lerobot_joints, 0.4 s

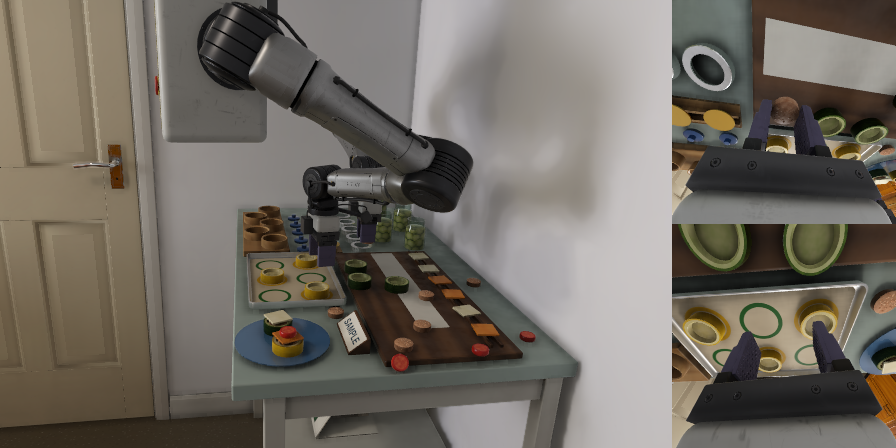R joints 61 10 -114 117 -129 81 -65, 237 21 78, 0 0 -100, 3 -100 0, 65. L joints 70 37 -112 112 -121 66 -101, 387 148 78, 0 0 -100, -11 -99 0, 31. Torso joints 599. Base. Camera -38 -1059 495, 26 92 -29, 96 -26 4
{"right_j1.pos": 60.9, "right_j2.pos": 10.1, "right_j3.pos": -114.0, "right_j4.pos": 117.5, "right_j5.pos": -129.0, "right_j6.pos": 80.6, "right_j7.pos": -64.9, "right_grip.pos": 69, "left_j1.pos": 69.7, "left_j2.pos": 36.9, "left_j3.pos": -112.0, "left_j4.pos": 112.0, "left_j5.pos": -120.6, "left_j6.pos": 66.4, "left_j7.pos": -101.3, "left_grip.pos": 33, "t1.pos": 599.2, "forward.pos": 0.0, "left.pos": 0.0, "turn_left.pos": 0.0}

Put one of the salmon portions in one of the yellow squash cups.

{"right_j1.pos": 63.3, "right_j2.pos": 15.7, "right_j3.pos": -112.1, "right_j4.pos": 114.6, "right_j5.pos": -126.5, "right_j6.pos": 76.8, "right_j7.pos": -68.5, "right_grip.pos": 69, "left_j1.pos": 64.2, "left_j2.pos": 40.3, "left_j3.pos": -115.2, "left_j4.pos": 126.5, "left_j5.pos": -133.2, "left_j6.pos": 71.5, "left_j7.pos": -88.1, "left_grip.pos": 28, "t1.pos": 599.2, "forward.pos": -0.3, "left.pos": 0.1, "turn_left.pos": 0.0}
